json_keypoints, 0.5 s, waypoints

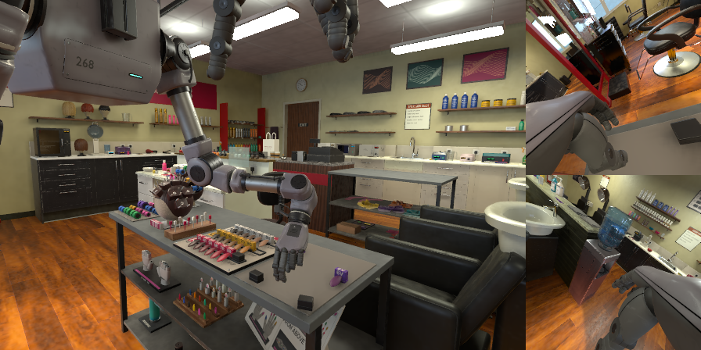R 541 -209 504, 6 12 -99, 100 3 7, 96, tips 15 -12 123, 26 105 124, 5 106 125, -16 106 122, -40 102 103. L 398 251 68, -2 -1 -100, 1 100 -1, 42, tips 15 -18 125, 23 -75 126, 5 -75 125, -11 -40 66, -27 -37 59. Base. Camera 639 -451 431, -40 91 -13, 91 41 1
{"right": {"points": [533.5, -223.5, 622.8, 483.3, -210.8, 500.0, 599.0, -207.7, 507.9], "thumb": [15.0, -12.1, 123.1], "index": [25.9, 105.4, 124.4], "middle": [5.0, 106.3, 125.3], "ring": [-16.1, 106.2, 121.7], "little": [-39.7, 102.0, 103.2]}, "left": {"points": [401.1, 251.4, 187.7, 398.4, 281.6, 67.5, 398.0, 219.8, 67.9], "thumb": [14.5, -18.3, 124.6], "index": [23.0, -75.0, 125.7], "middle": [5.0, -75.2, 125.4], "ring": [-11.3, -39.7, 65.7], "little": [-27.0, -37.3, 59.4]}, "base": [0.0, 0.0, 0.000]}

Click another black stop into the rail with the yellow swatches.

{"right": {"points": [533.4, -223.4, 622.7, 483.2, -210.4, 499.9, 598.9, -207.3, 507.7]}, "left": {"points": [467.8, 211.6, 172.3, 464.4, 242.7, 52.3, 471.2, 181.0, 52.2], "thumb": [14.6, -18.2, 124.7], "index": [23.3, -75.0, 125.7], "middle": [5.0, -75.9, 125.3], "ring": [-11.5, -39.9, 65.5], "little": [-27.2, -37.2, 59.5]}}
